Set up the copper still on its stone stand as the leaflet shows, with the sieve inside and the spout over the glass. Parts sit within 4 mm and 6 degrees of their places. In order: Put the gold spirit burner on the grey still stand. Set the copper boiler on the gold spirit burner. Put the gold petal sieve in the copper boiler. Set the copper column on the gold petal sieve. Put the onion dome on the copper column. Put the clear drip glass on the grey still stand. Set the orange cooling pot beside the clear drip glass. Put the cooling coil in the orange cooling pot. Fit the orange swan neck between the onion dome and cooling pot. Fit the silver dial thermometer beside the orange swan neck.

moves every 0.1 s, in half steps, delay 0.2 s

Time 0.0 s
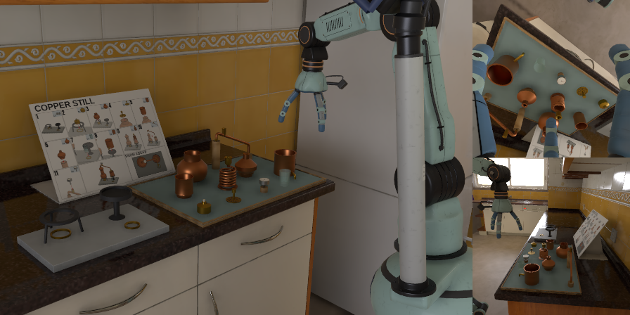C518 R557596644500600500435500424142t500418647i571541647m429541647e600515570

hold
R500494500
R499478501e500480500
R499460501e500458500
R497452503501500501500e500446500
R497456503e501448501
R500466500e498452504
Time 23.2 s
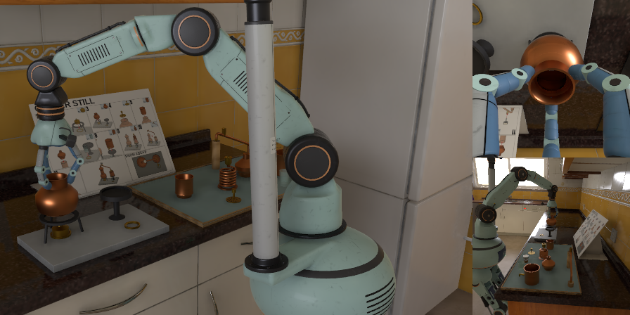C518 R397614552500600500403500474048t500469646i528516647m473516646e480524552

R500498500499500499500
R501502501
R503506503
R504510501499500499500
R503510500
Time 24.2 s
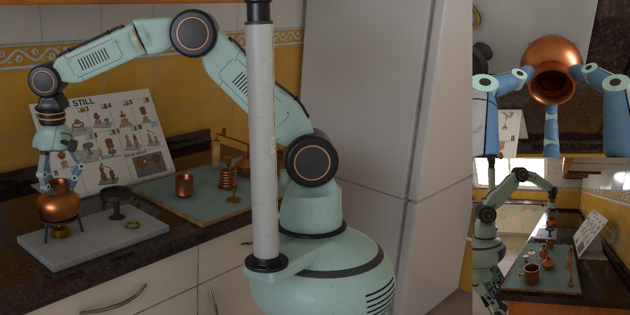C518 R398618553501600499403501474048t500469646i528516647m473516646e479525553

R500502500
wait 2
Rt500512497i485490495m514492495
R501500501t500499500i499500500m501500500
R501498501t500498500i502501500m498501500
R500496500t500496500i503501500m497502500
R500490500t500491500i507504500m492504500
R500482500i507504499
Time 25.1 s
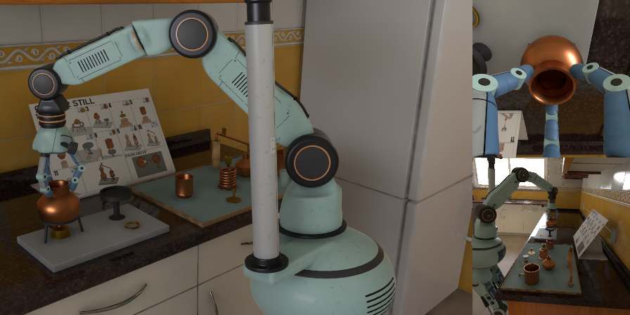C518 R398618553501600499403501474052t500467647i530517647m472517646e479526553

R500476500t500495500i504503500
R500472500i500501500
R500480500i499500500
hold
hold
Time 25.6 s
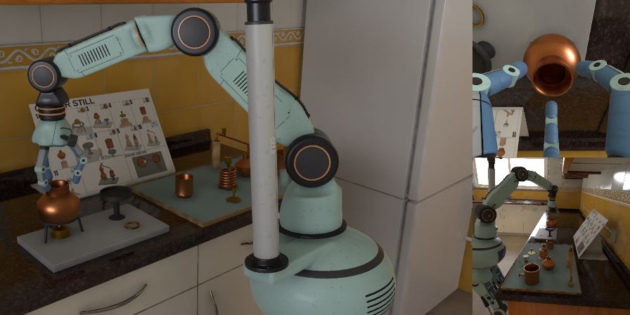C518 R398613553501600499403501474068t500458647i537521647m465521646e480524553

hold
R516488509t500512500i490494500m510494500
R533480520
R558488538t500513500i489494500m510494500
R578506551t500506500i491494500m509495500
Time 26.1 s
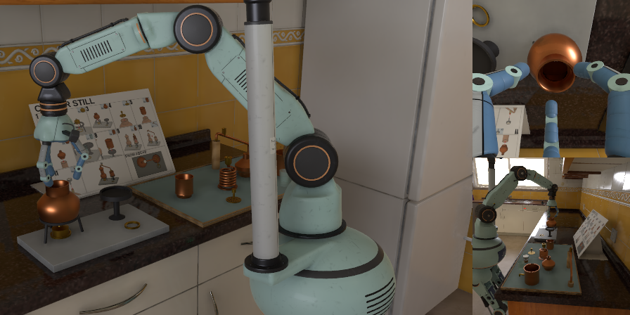C518 R400611554501600499403501474056t500465647i532518647m469518647e482523553

R589518557t500506500i495497500m504497500
R591522558i496497500m504497500
R589522557501500499500t500506498i494497498m505497498
R591522558t500501500i499499500m501500500
R591524558m501500500
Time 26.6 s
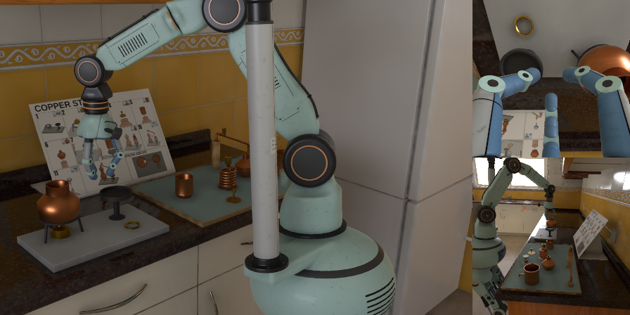C518 R422614568500600498403500474033t500476647i521512647m479512647e497512558

R591524558i501501501
R591524558503500500500
R591522558
R591522558
R588524558
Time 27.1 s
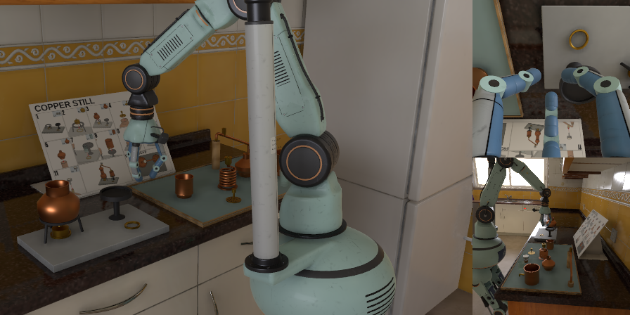C518 R446620585500600499403500474030t500477647i520512647m480512646e511506562

R588524558
R589522557
R589522557
R591524558
R589524560
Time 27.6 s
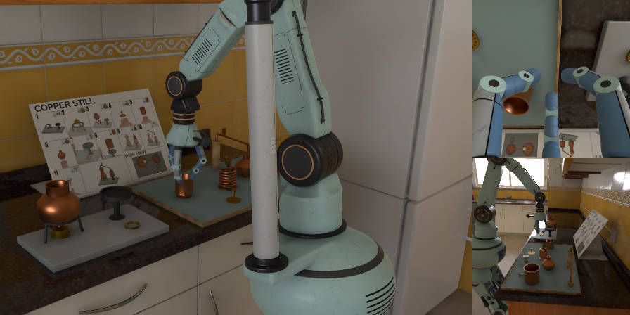C518 R471627600500600499403499474030t500477647i520512647m480512646e521503564

R588522558
R589526560
R585528556
R566530543503500497500
R543528530
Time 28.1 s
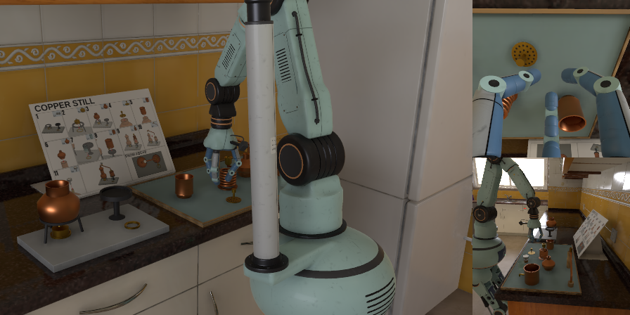C518 R495633616499600499403499474030t500477647i520512647m480512646e526503570

R519518515
R506506505
hold
hold
R499508499t500506500i495497500m503498501
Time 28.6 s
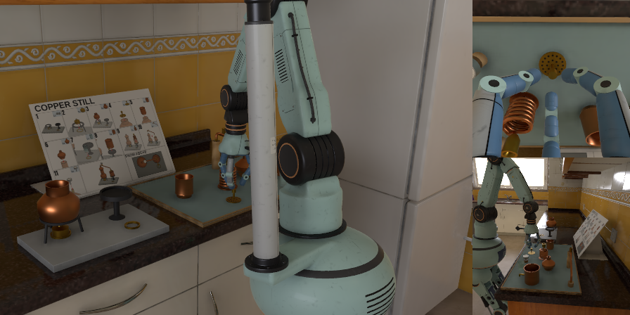C518 R503638622500600500403500474030t500477647i520512647m480512646e526505576

R500516497501500501500
R500522497t500506500i495497500m504497500
R500522497t500506500i495497500m505497500
R499518499t500506500i495497500m505497500
R499514501t500506500i495497500m505497500
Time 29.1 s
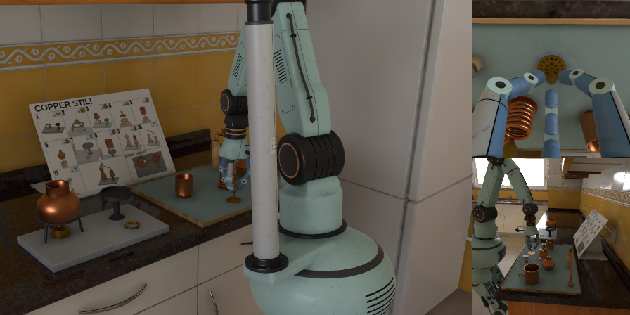C518 R503642621500600501403500474020t500483647i515509647m484509647e525506577

Rt500506499i494497499m505497499
Rt500502499i498498499m502499499
Rt500505497i492496495m507496496
Rt500509495i487493492m512493493
Rt500511494i485491490m515492491
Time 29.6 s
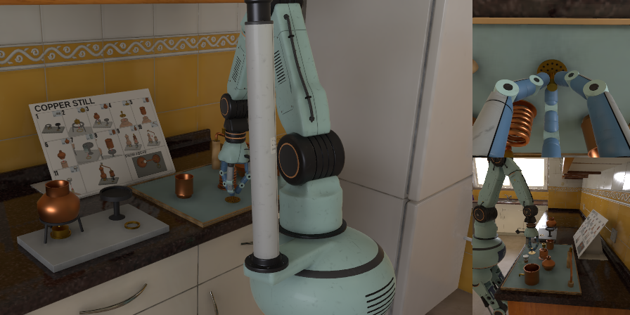C518 R503644621500600501403500474010t500489647i511507648m487507647e524507580

Ri486492491
Rt500507497i490494495m510495495
hold
hold
R493480493i489494494
R478460485
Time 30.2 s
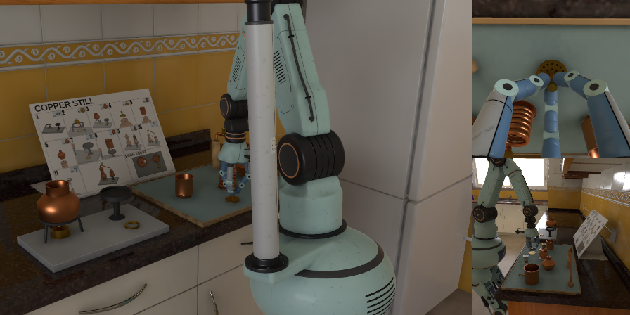C518 R503644621500600501403500474008t500490646i511506647m488506647e524507580

R454454470
R431458457
R418462447t500508496m511495494
R416466446497500500500t500509495i487493492m513494493
R414468446t500510495i486492492m514493493
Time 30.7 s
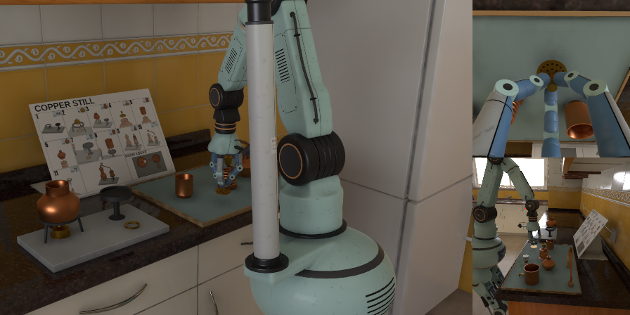C518 R494635615500600501403500474008t500490647i511506647m488506647e525503571

R414468446i485492491m514493492
R412468445t500510495
R414468446
R414468446
R414470446
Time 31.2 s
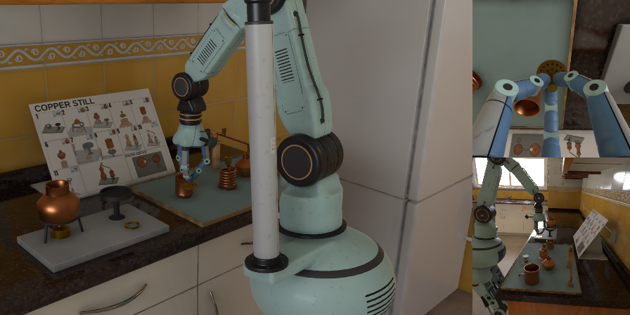C518 R471626600501600501403501474008t500490646i510506647m488506647e522502564

R416470446
R413468443
R414468446
R415470447
R415470447497500503500
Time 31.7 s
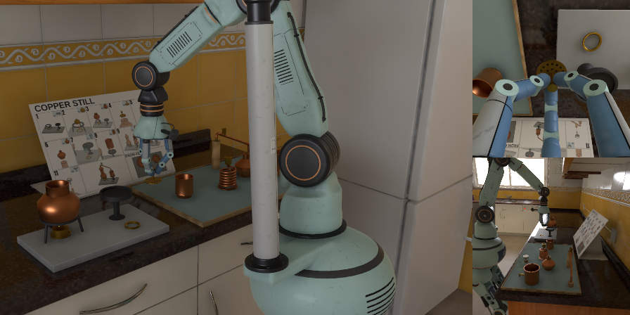C518 R448617585501600501403501474008t500490646i510506647m488506647e515504561

R414468446
R415468444
R416470446t500508496i487493492m513494493
R414470446t500510495i485492491m515494492
R415472447
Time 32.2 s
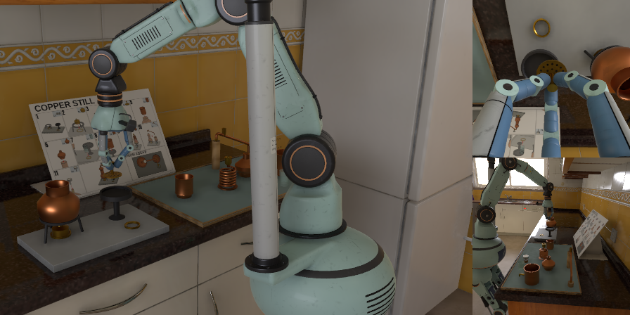C518 R424608570500600500403500474008t500490646i510506647m488506647e503509558

R418480447
R424490450
R442508465
R467520480
R486516492
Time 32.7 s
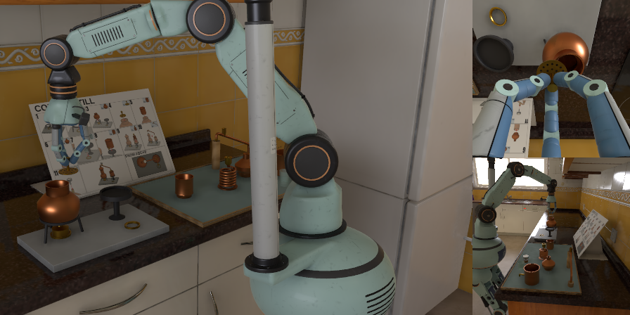C518 R402602555500600500403500474007t500490646i510506647m489507647e486519553

Rt500506497i489495494m511496495
hold
hold
R503506500499500501500m511495494
R504514501
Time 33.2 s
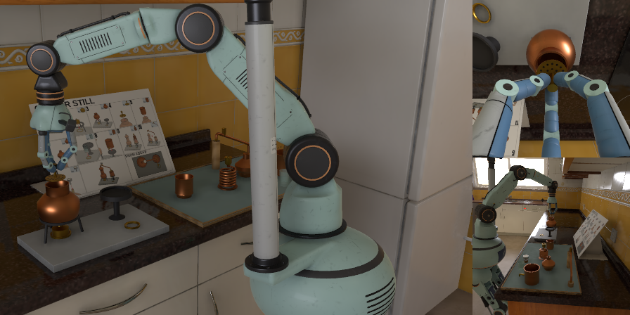C518 R397605553500600500403500474008t500490646i510506647m488507647e482522552

R504516501499500501500
R500516500
R500520500
R500524500
R500522500
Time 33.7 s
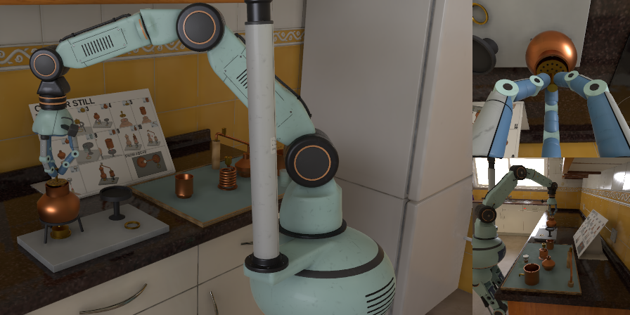C518 R398608553499600499403499474008t500490646i510506647m488507647e482522552

R500518500
R500514500
R499510501
R499506501
Rt500507496i487494493m512495494
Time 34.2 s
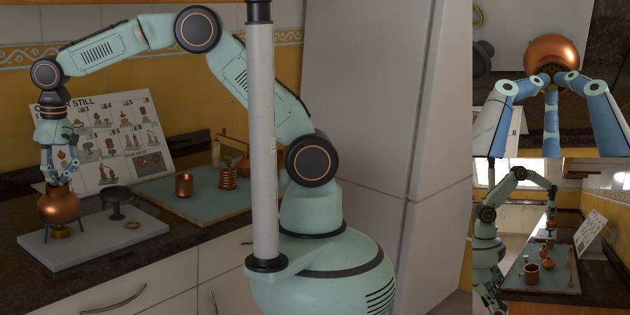C518 R398614553499600499403499474008t500490646i511506647m489507646e481523553

Rt500508496i485493492m513494493
Rt500509495i484493491m514493492
Rt500507496i488494493m511495494
R500504500t500502499i496498498m504498498
R500502500t500499500i501501500m499501500
R499500501t500497500i503502500m497502500
R499496501t500495500i504502500m496503500
R501482501t500482500i514509499m485508500
R507466507t500474500i523513499m477513500
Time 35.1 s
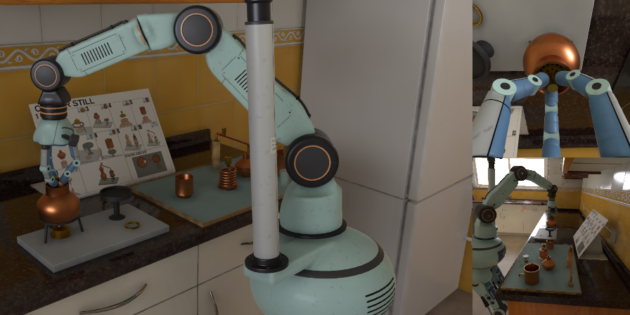C518 R398614553499600499403499474013t500487646i513507647m487508646e481523553

R526466525t500475500i523513500m478512500
R544474547t500483500
R558492563i507504500
R566506570
R569518573
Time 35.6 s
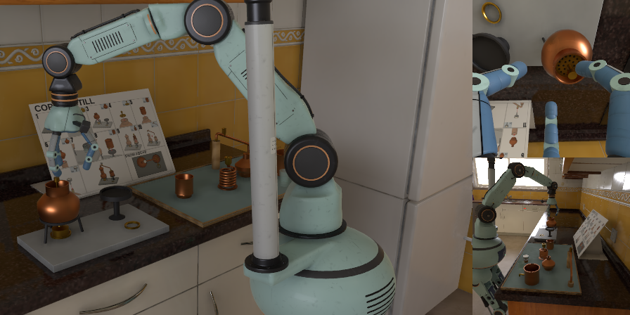C518 R404607560498600499403498474071t500457646i538522647m462522646e487519555

R570522574501500499500
R570524574
R567526572
R566526573
R566524573501500499500
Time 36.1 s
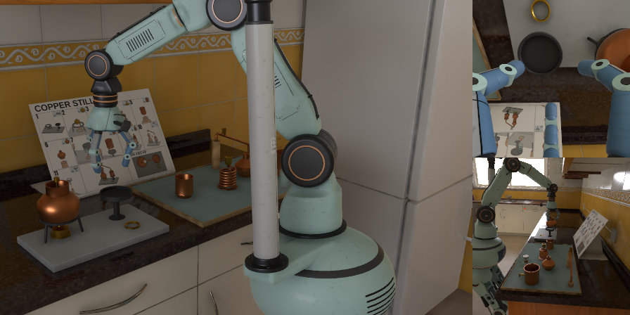C518 R423612580498600499403498474074t500455646i539522647m461522646e499511562

R567526572
R570526574503500497500
R570526574
R567526572
R567526572
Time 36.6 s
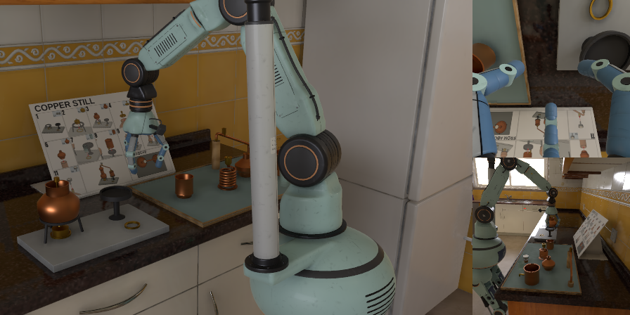C518 R442619601499600499403499474074t500455646i539522646m461522646e507509568

R569526573
R569528573
R563530567
R548530551
R531528532
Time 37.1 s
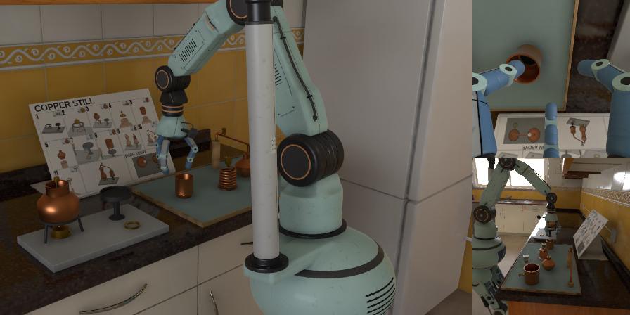C518 R460627620499600499403499474074t500455646i539522646m461522646e511509575

R513516515
hold
R500500500
hold
R500502500t500505500i496498500m504498500
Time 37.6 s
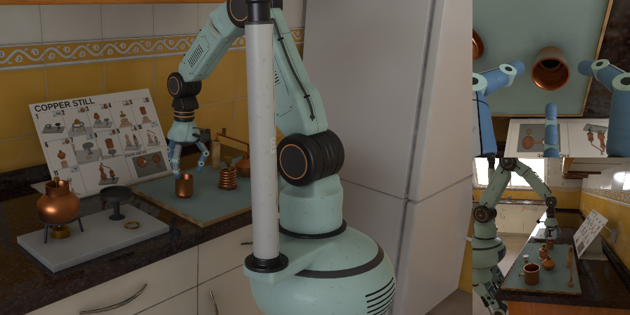C518 R466631627500600499403499474074t500455646i539522646m461522646e512511580

R500510500501500499500
R501520501t500505500i496498500m504498500
R501528501t500505500i496498500m504498500
R499530501t500505500i496498500m504498500
R500526500t500505500i496498500m504498500
R500518500t500505500i496497500m504498500
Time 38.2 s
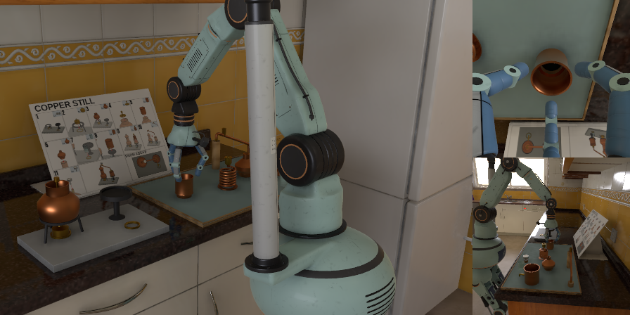C518 R466635627500600500403500474064t500461646i535520647m465520646e510512582

R500508500t500505500i496497500m504498500
Rt500499500i496497500m504498500
Rt500499500i499500500m504498500
Rt500501500i498499500m501499500
Rt500508499i492496498m507496498
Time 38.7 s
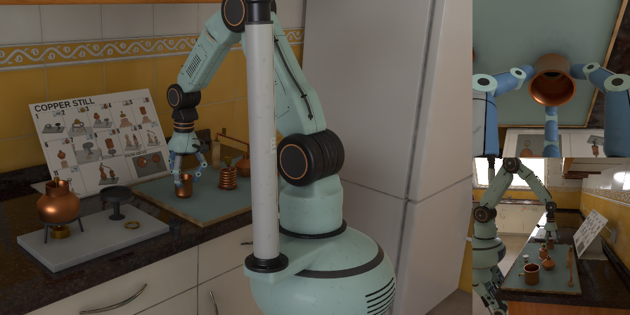C518 R466639627500600500403500474052t500467647i530517647m471517647e508514583

Rt500513497i485492495m513492495
Rt500514495i482490493m517490493
hold
hold
R493480493t500512496m517491494
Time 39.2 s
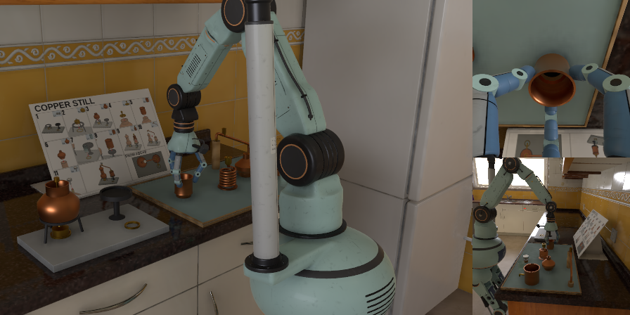C518 R466639627500600500403500474048t500469646i528517646m472516646e508514583

R484458482
R463446460
R447446442
R436450431
R434456430
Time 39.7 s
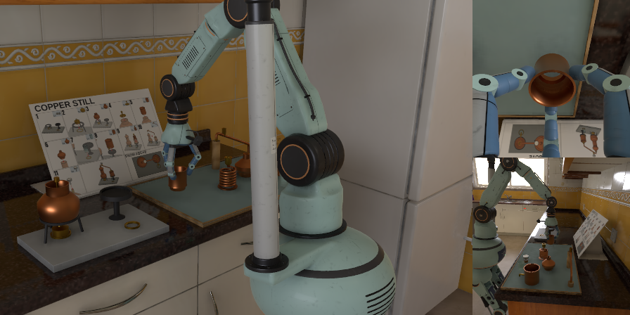C518 R460630621500600500403500474048t500469646i528517646m472516646e510511579

R431456430m517492493
R433456428
R433456428
R433456428
R433456428
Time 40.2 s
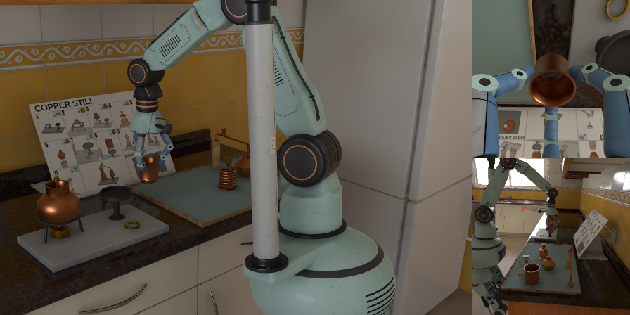C518 R442618601501600501403501474048t500469646i529517646m472516646e508508569

R433458428
R434458430
R433456428
R431456427m517493494
R431460427
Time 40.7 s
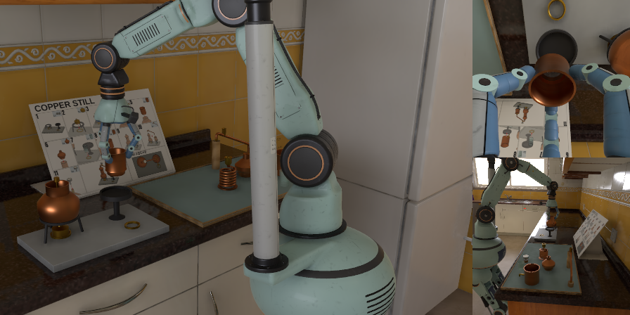C518 R424606582501600501403501474048t500469646i529517646m472516646e503510562

R431464427
R430468428
R431480430
R439498434
R456518453499500501500
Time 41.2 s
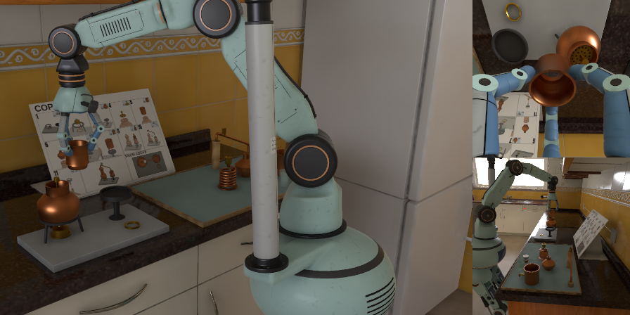C518 R405596562501600501403501474048t500469646i529517646m473517646e492515556

R475530474
R491520492
R499508499
hold
hold
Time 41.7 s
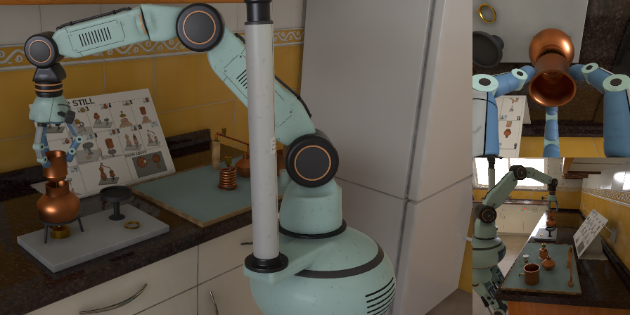C518 R397600553501600500403501474048t500469646i529517646m473517646e483522552

R501504501497500500500
R503510503
R501512501
R500512500
R500516500i482491493
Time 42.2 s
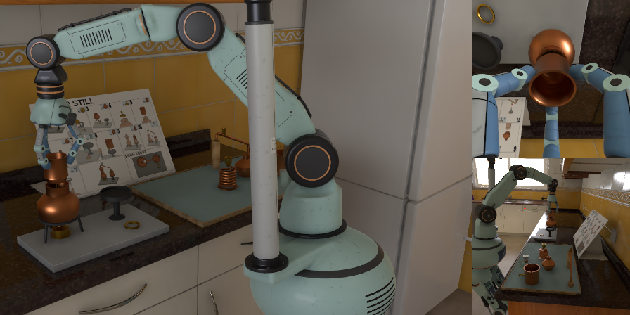C518 R397602553500600499403500474048t500469646i529517646m473517646e483522552

R500518500
R500514500
R500508500
R500506500
R500506500
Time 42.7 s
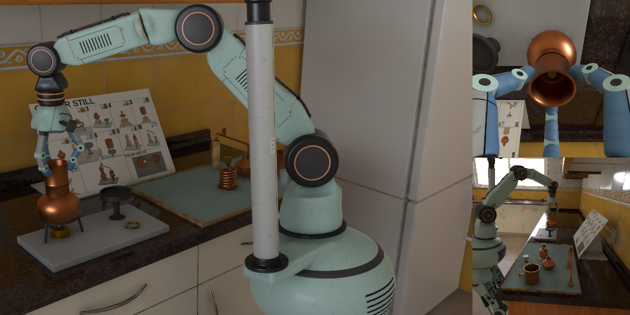C518 R397606553501600499403500474048t500469646i529517646m472517646e482523552

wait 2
Rt500506498i491496497m509496497
R500500500t500499500i499500500m501500500
R500498500t500498500i502501500m498501500
R500494500t500496500i503502500m497502500
R500488500t500491500i507504500m493504500
R501480499t500491500m493504500
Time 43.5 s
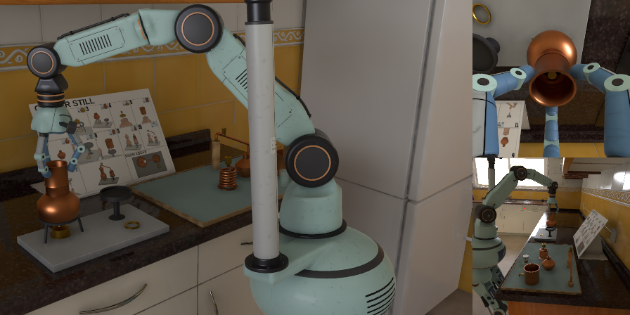C518 R397607553501600499403500474053t500467646i531518647m471518646e482523552

R501472499t500494500i504502500m495502500
R500470500
R499480501
R500494500499500499500
hold
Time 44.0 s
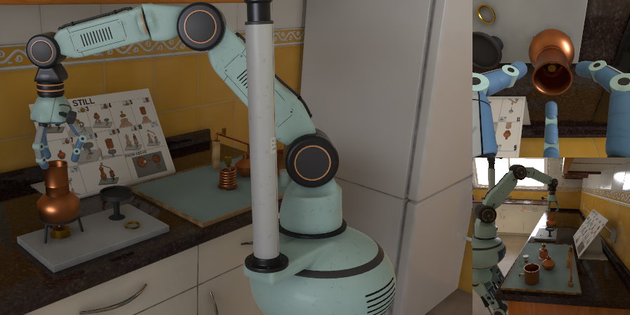C518 R397600553500600499403500474068t500458646i536521647m464521646e483522552

hold
R510488512t500505501i495497500m505497501
R526478528t500511501i490494500m510494501
R548486548t500512500i490494500m510494500
R561500566t500503499i497498499m503498499
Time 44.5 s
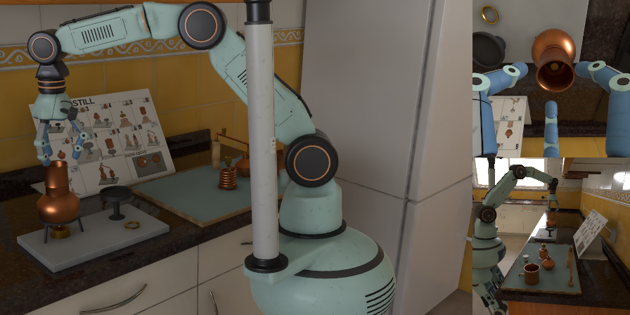C518 R399598555501600498403500474063t500461647i534520647m466520647e484521553

R570510574t500507498i491495497m509495497
R570516574t500502499i497498499m503499499
R572518576t500507499i492495498m508495498
R572518576t500510497i489493496m512493496
R572518576503500500500t500500501i500500501m500500501
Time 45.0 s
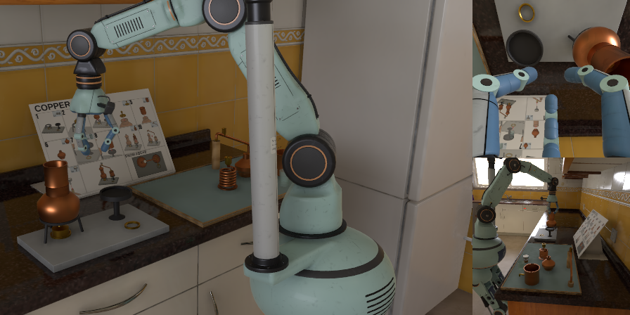C518 R416600573500600498403500474039t500472646i523514645m477514645e497512559

R570518574t500496502i505503503m495503503
R572518576
R572518576
R572518576m498501500
R572518576
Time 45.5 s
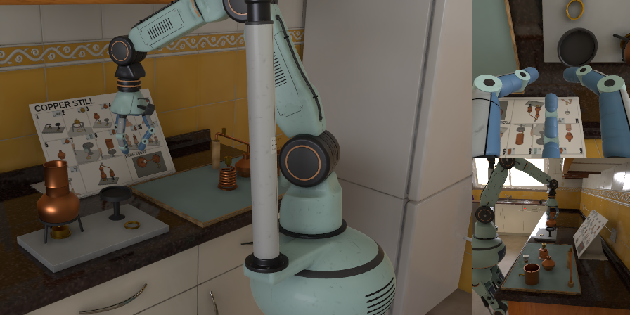C518 R436605594500600499403499474038t500473646i523513646m477513647e509507564

R570518574
R572516576
R573518574
R572518576
R573518577
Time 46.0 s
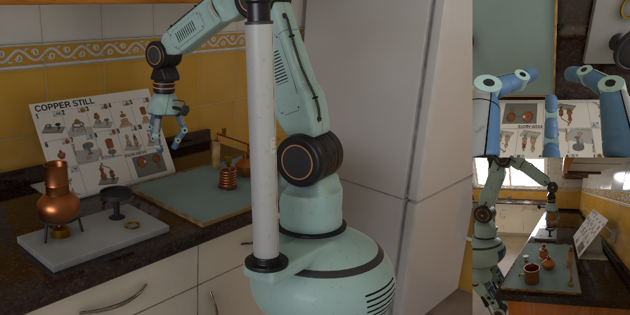C518 R455610615500600498403499474039t500472647i524514647m476514646e516505569

R572518576503500500500
R570518574
R572518576
R572518579
R570518577
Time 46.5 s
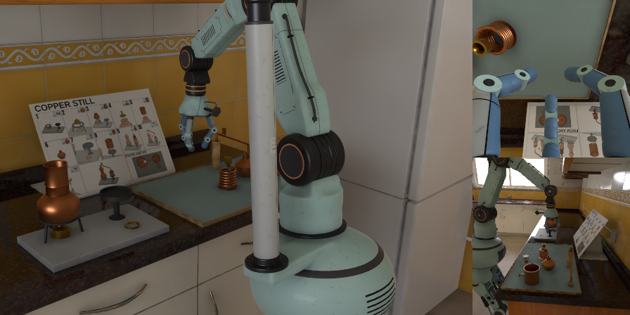C518 R475615636499600499403499474039t500472647i524514647m476514646e520506576

R572518576
R572518576
R572518576
R572520576
R569522573
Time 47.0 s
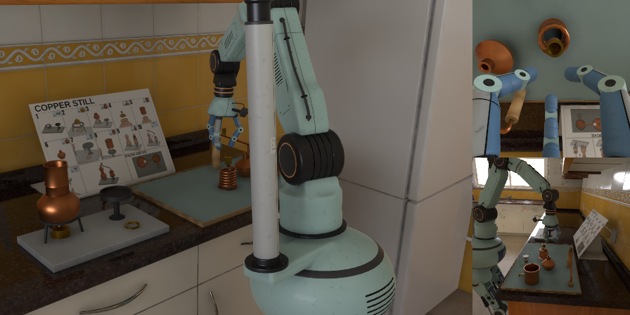C518 R495620657499600499403499474039t500472647i524514647m476514646e523511588

R567524569
R551524554503500497500
R535524536
R515516517
hold
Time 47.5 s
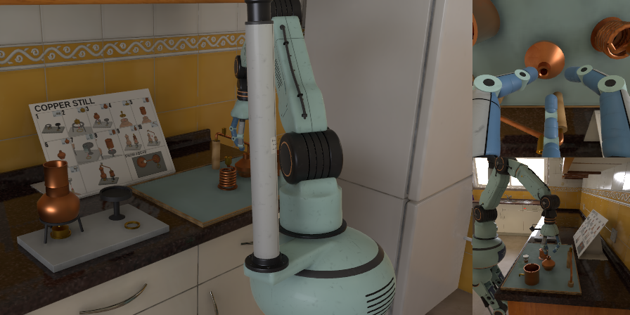C518 R511626675500600499403500474039t500472647i524514647m476514646e527518601

hold
hold
R500510500t500505500i495497500m504498500
R499520501501500501500
R499526501t500505500m504498500
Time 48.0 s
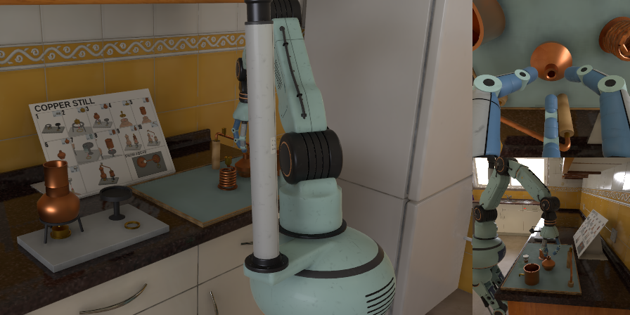C518 R512628676500600500403500474039t500473647i524514647m476514646e528519603

R500528500t500505500i495497500m504498500
R500524500t500505500i495497500m504498500
R500516500t500505500i495497500m504498500
R500508500t500505500i495497500m504497500
Rt500500499i500500499m504497500
